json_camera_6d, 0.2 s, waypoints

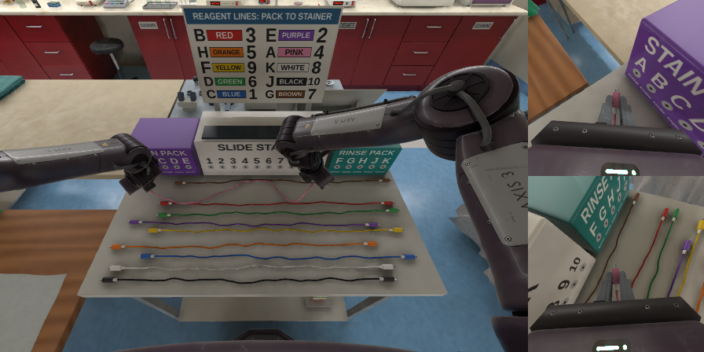R 192 8 738, 45 30 84, 48 71 -51, 12. L -418 20 767, -48 16 86, 66 -58 48, 12. Base. Head 0 50. Camera 662, 0 -64 -77
{"right": {"position": [0.192, 0.008, 0.738], "rotation": [0.750, -0.638, -0.176, 0.484, 0.710, -0.512], "gripper": 0.012}, "left": {"position": [-0.418, 0.020, 0.767], "rotation": [-0.573, -0.801, -0.173, 0.662, -0.577, 0.478], "gripper": 0.012}, "base": [0.000, 0.000, 0.000], "head": [-0.001, 0.874]}

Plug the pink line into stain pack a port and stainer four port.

{"right": {"position": [0.142, 0.006, 0.739], "rotation": [0.656, -0.751, -0.073, 0.673, 0.626, -0.395], "gripper": 0.000}, "left": {"position": [-0.423, 0.017, 0.760], "rotation": [-0.482, -0.868, -0.115, 0.777, -0.485, 0.402], "gripper": 0.000}, "base": [0.000, 0.000, 0.000], "head": [0.001, 0.873]}
